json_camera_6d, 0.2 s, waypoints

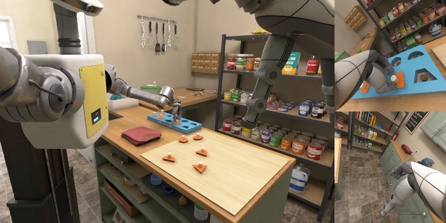R 165 8 255, -1 96 28, 100 1 -1, 104, tips 9 -10 133, 25 112 135, 7 113 135, -11 113 131. L 67 49 1386, 3 94 34, -47 31 -82, 32, tips 14 -25 134, 26 -74 136, 7 -73 135, -11 -44 66. Base. Camera 515, 0 -96 -28
{"right": {"position": [0.165, 0.008, 0.255], "rotation": [0.011, -0.285, 0.959, 1.000, 0.010, -0.008], "gripper": 0.104, "thumb": [0.009, -0.010, 0.133], "index": [0.025, 0.112, 0.135], "middle": [0.007, 0.113, 0.135], "ring": [-0.011, 0.113, 0.131]}, "left": {"position": [0.067, 0.049, 1.386], "rotation": [0.881, 0.141, -0.451, -0.472, 0.313, -0.824], "gripper": 0.032, "thumb": [0.014, -0.025, 0.134], "index": [0.026, -0.074, 0.136], "middle": [0.007, -0.073, 0.135], "ring": [-0.011, -0.044, 0.066]}, "base": [0.000, 0.000, 0.000]}

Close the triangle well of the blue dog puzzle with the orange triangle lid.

{"right": {"position": [0.165, 0.008, 0.255], "rotation": [0.011, -0.284, 0.959, 1.000, 0.011, -0.008], "gripper": 0.104, "thumb": [0.009, -0.010, 0.133], "index": [0.025, 0.112, 0.135], "middle": [0.007, 0.113, 0.135], "ring": [-0.011, 0.113, 0.131]}, "left": {"position": [0.067, 0.036, 1.382], "rotation": [0.881, 0.141, -0.452, -0.473, 0.311, -0.825], "gripper": 0.040, "thumb": [0.014, -0.022, 0.134], "index": [0.026, -0.078, 0.136], "middle": [0.007, -0.077, 0.135], "ring": [-0.011, -0.043, 0.070]}, "base": [0.000, 0.000, 0.000]}
